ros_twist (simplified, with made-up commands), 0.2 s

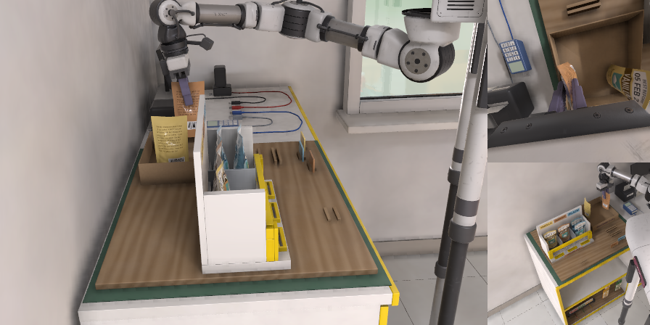R 810 145 162, -16 -8 -98, -41 91 -1, 13. Base. Camera 231 1289 527, 32 -86 -40, -94 -34 -3

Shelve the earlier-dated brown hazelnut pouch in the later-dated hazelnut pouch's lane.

twist: {linear: {x: -0.112, y: 0.049, z: 0.153}, angular: {x: 0.00, y: 0.00, z: 0.00}}
gripper: {position: 0.011}
cmd_vel: {linear: {x: 0.000, y: 0.000}, angular: {z: 0.00}}
